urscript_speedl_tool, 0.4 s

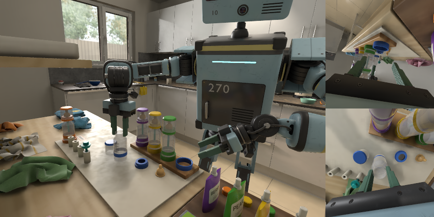R -155 253 606, -1 100 0, 96 1 -30, 35. L 145 279 538, -84 51 18, -21 0 -98, 72. Base. Camera 380, 1 25 97, 100 -3 0

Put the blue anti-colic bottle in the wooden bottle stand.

speedl(in_tool([-0.049, 0.148, -0.068, -0.01, -0.01, -0.06]), a=5) # right
rq_move(188) # right
speedl(in_tool([0.000, 0.000, 0.000, 0.00, 0.00, 0.00]), a=5) # left
rq_move(88) # left
set_base([0.000, 0.000, 0.000])
